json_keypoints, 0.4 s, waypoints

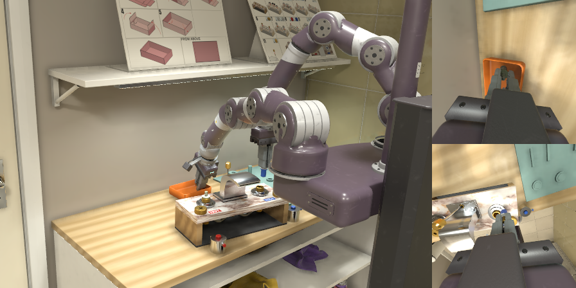R 427 -42 189, 1 0 -100, -5 -100 0, 8. L 690 30 43, 45 -12 -88, -89 4 -46, 16. Base. Camera -652 937 686, 78 -56 -29, -58 -82 4
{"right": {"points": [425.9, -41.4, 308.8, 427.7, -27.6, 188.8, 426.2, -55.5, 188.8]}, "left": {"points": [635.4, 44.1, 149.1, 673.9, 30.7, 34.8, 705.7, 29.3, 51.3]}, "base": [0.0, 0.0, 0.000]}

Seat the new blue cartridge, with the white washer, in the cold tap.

{"right": {"points": [418.7, -14.5, 299.7, 419.6, -0.7, 179.7, 418.2, -27.2, 179.6]}, "left": {"points": [635.0, 44.4, 148.6, 670.6, 31.2, 32.8, 708.3, 29.5, 52.4]}, "base": [-0.1, 0.0, 0.000]}
